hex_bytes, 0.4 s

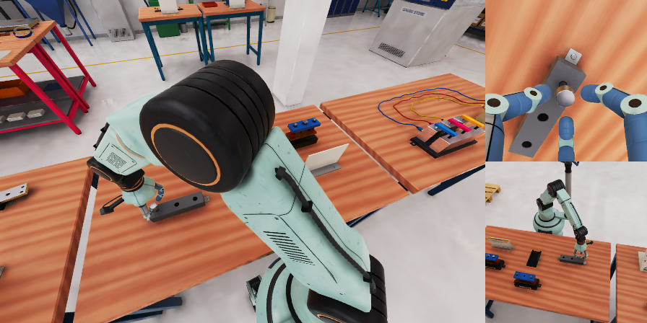R -318 562 258, -10 99 4, -34 -7 94, 38, tips 0 -27 147, 23 13 146, -23 14 146. Base. Head -20 52. Camera 658, 0 78 62, 100 0 0

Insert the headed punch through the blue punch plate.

7FA7F88988BC7277FFE3B8008A17FC7787AC8038847B6801800800800800800
